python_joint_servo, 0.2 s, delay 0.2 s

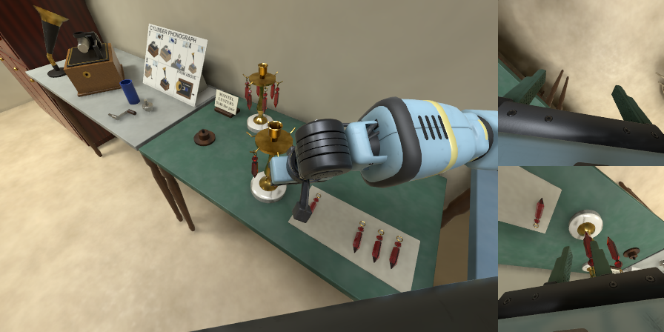R joints 110 42 -93 127 58 -86 90, 467 -148 189, 45 -1 -90, 4 100 1, 31. L joints 136 78 -93 113 -78 106 -143, 399 421 328, 0 0 -100, 0 100 0, 110. Torso joints 436. Base. Camera 175 -11 585, 66 -10 -75, -15 -99 0
right.servo_j([1.913, 0.727, -1.619, 2.223, 1.014, -1.505, 1.570])
right.gripper.move(0.031)
left.servo_j([2.369, 1.364, -1.617, 1.973, -1.360, 1.847, -2.503])
left.gripper.move(0.110)
torso.move(0.436)
base.move(0.000, 0.000, 0.000)

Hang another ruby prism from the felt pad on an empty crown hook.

right.servo_j([1.860, 0.842, -1.577, 2.123, 1.299, -1.504, 1.484])
